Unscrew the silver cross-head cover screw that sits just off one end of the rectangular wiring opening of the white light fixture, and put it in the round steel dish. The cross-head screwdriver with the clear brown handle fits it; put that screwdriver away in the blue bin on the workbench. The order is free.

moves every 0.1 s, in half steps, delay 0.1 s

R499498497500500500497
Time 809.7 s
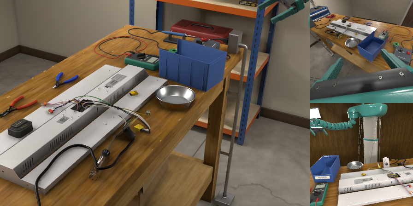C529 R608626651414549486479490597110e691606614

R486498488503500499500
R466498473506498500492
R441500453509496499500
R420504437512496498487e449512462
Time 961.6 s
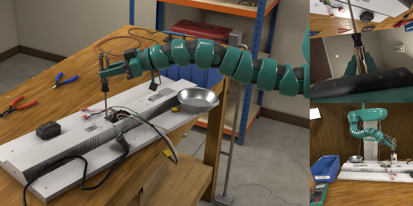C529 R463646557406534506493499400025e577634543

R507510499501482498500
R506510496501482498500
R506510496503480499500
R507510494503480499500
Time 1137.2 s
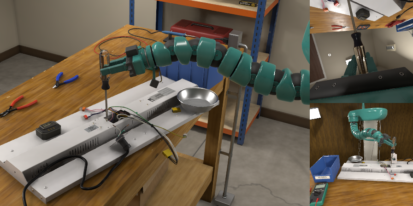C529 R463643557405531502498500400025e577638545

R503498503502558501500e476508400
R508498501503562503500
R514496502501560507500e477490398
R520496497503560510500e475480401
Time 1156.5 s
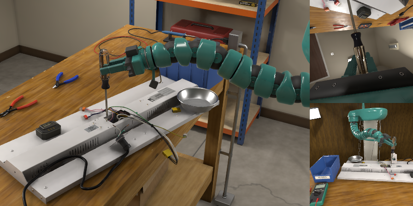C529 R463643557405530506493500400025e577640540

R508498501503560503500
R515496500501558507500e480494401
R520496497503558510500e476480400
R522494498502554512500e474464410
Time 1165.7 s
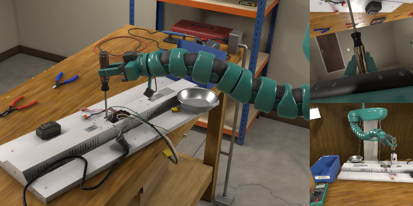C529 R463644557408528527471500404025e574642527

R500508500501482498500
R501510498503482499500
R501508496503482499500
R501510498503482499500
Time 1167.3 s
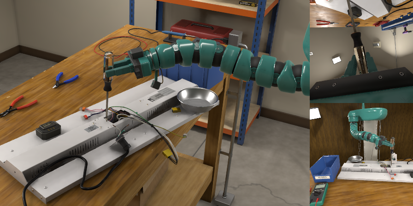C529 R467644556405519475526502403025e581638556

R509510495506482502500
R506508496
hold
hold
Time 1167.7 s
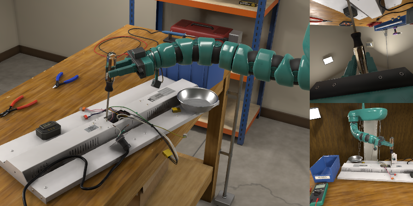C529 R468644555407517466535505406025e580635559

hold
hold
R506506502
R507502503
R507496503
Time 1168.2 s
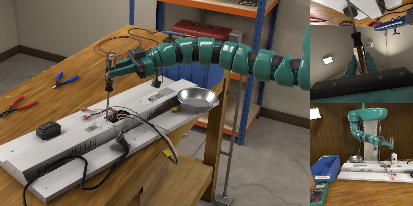C529 R468644555407517466535505407025e581635559

R503488499501502496500
R490488498499516493500
R479492498497530490500
R479496498497540492500e487530436
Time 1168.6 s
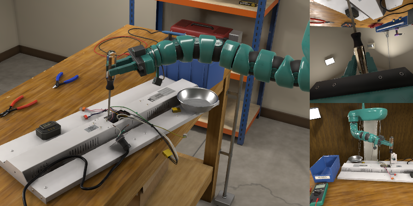C529 R468643556407521470531504405025e581635558

R484498502497546492500e484538418
R490500504497548492500
R491498505498550495500
R496498505501554498500e479510407
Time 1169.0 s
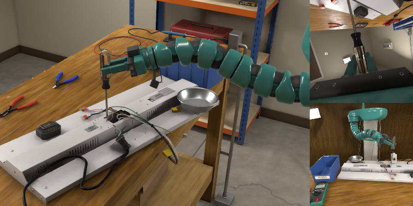C529 R464643556404527498502500400025e578640543

R501498503502556501500
R508498501501556503500e478496399
R513496499502556505500e480490401
R518494499503554510500e479480403
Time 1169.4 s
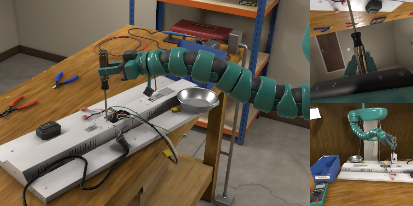C529 R463643558410528534464500407025e573641524

R520494497502552512500e476466410
R526500495500548511500
R524496495500538511500
R514494493501520507500
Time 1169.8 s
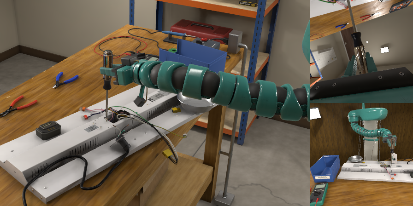C529 R467643558427522565433497426025e569636507

hold
hold
hold
hold
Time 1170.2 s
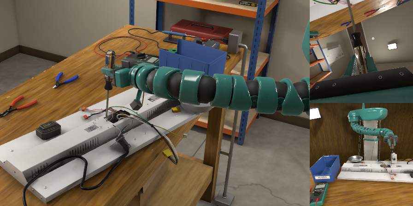C529 R468643557432519571427496432025e567632504

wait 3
R504500501
R504504501501500503500
R504510500
R503514499
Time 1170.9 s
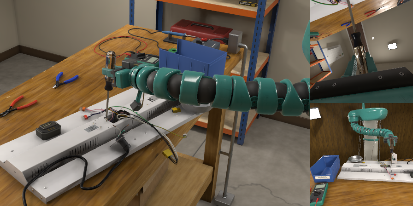C529 R468644557432518571427495432025e567633504

R500510500501496498500
R495508502500488496500
R492510503499480491500
R488510502500476489500e514518525
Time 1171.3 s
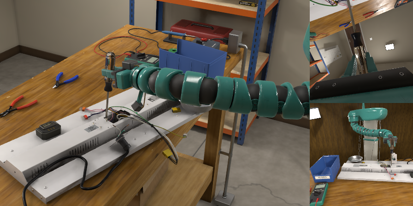C529 R468644558428519567431496428025e568636505

R488510502500474489500e512510529
R491510501499474491500e513510531
R491510501501472492500e514510536
R492510499503472493500
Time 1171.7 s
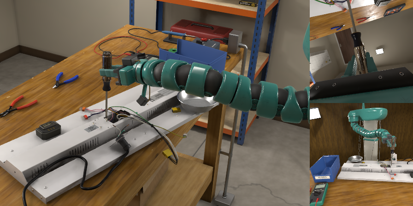C529 R465644558418524552446498416025e571639511

R495510502500476494500
R497508503502478494500
R497508501501478496500
R497510501501478496500
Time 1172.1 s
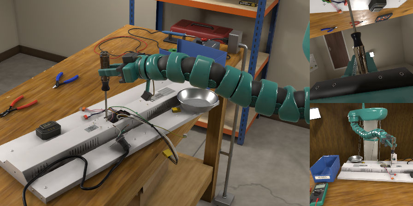C529 R464644558411527537461499408025e573641520

R497510501501480496500
R498510499503482497500
R500510500503482499500
R500510500503482499500
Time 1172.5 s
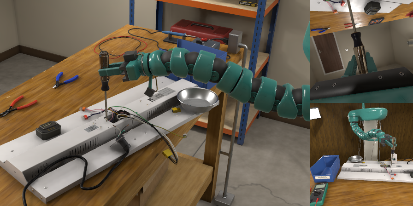C529 R463644557407527525474499403025e575643528

R500510500503482499500
R500510500503482499500
R501510498503482499500
R503510499503482499500
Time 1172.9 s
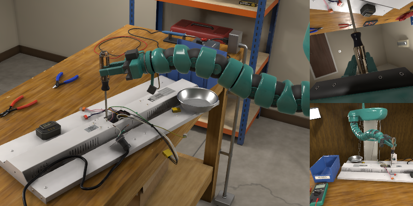C529 R463644557404527513487499401025e576643535

R503510499503482499500
R503508497503482499500
R503510497504482500500
R505508498504482500500
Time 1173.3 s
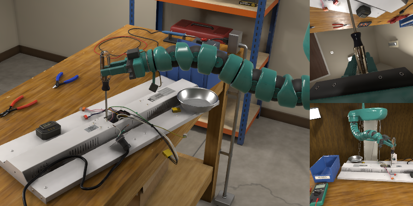C529 R464644557403525500499499400025e578642543

R505508498504480500500
R506508496504480501500
R510510496504478501500
R511510494506476502500
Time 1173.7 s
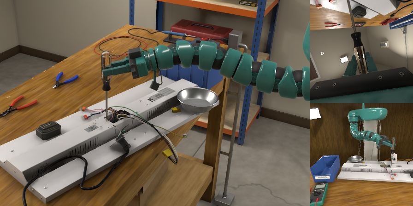C529 R465644557403522487513500401025e580640550

R511510494506476502500
R511510494506476502500
R509512493506478500500
R509510495504482501500
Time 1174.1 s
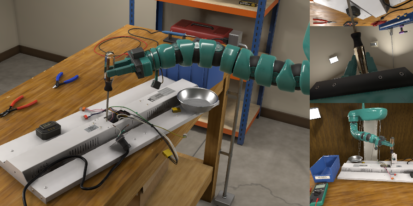C529 R467644556406518471530503405025e581638557

R505508498504490500500
R503508497
hold
R502508501
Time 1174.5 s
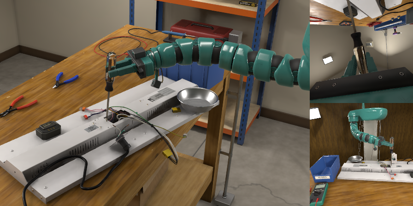C529 R468644555407517466535505407025e580635559

hold
hold
R504506501501500496500
R507502503
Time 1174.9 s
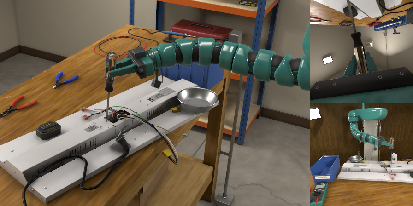C529 R468644555407517466535505407025e580635559

R507496503
R502488501501502496500
R490488498499516493500
R481492499497532490500
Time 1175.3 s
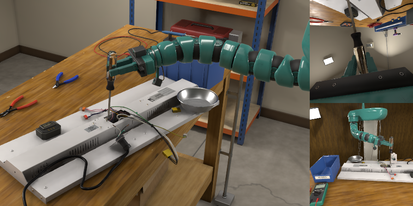C529 R468643556407519468534504406025e581635560

R481496499497540492500e492536434
R484498502496544494500e485540420
R487500506497548492500e481526415
R491500505499550493500e480514410
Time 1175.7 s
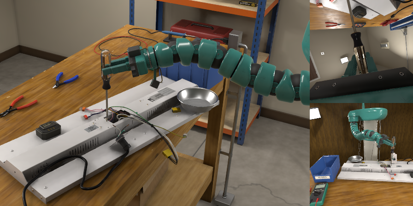C529 R464643557403525494506500400025e579640548

R498496506501554498500e480512406
R501498503500558500500
R506496500501556503500e476494400
R513494499502554505500e480490406
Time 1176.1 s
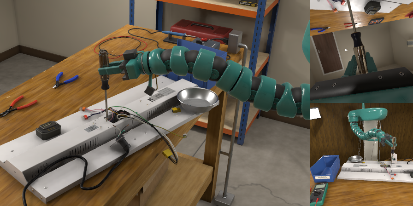C529 R463643558409528530469500405025e575642529

R518496499503552510500e479484407
R520496497502552512500e478468409
R523498496502548512500
R522496494502538512500
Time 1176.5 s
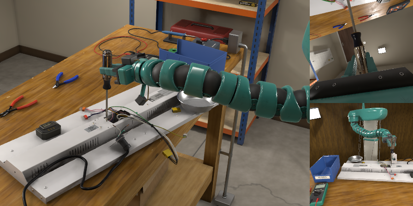C529 R466643558424521561437498422025e570639511

R517494496501522507500
hold
R504496500
hold
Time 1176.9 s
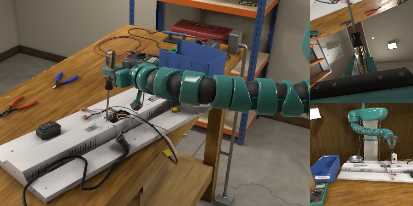C529 R468643558432518571427496432025e567634504

hold
hold
R503502497501500503500
R501506496
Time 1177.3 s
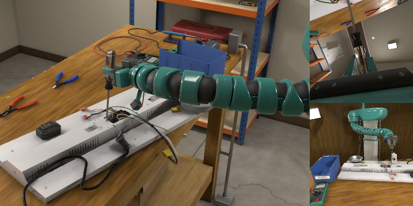C529 R468643558432518571427496432025e567633504

R503510497
R502510501
R499508502501494498500
R497508503500488496500
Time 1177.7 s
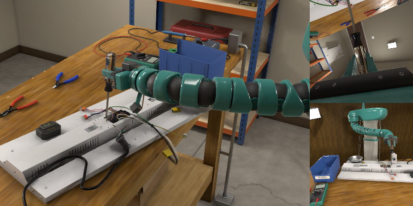C529 R468644557432517571427495431025e567634504

R492510503499482493500
R488510502502476490500e514518523
R488510502502472490500e516516530
R491510501501472492500e514516534
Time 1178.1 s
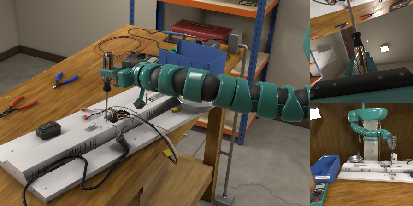C529 R466644557423521560438498421025e569638507

R492510503501474492500
R493510501501474492500
R495508502502476494500
R497508501502476494500
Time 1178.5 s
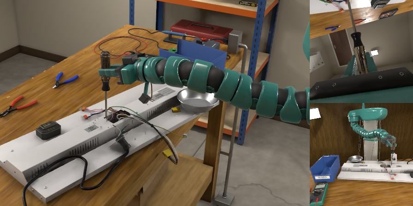C529 R464644558414524544454499411025e572640515

R497508501501478496500
R497508501501478496500
R498510499501480496500
R500508500501482498500
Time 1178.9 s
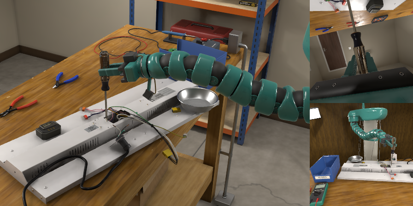C529 R463644558408526530468499405025e574643524

R500510500503482499500
R500508500503482499500
R501510498503482499500
R501510498503482499500
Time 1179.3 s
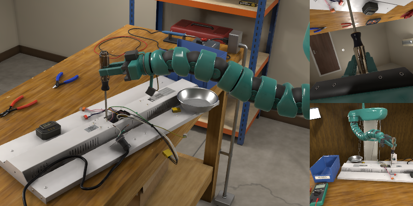C529 R463644558405526519480499402025e576644532

R501510498503482499500
R503510499503482499500
R503510497503482499500
R503508497503482499500
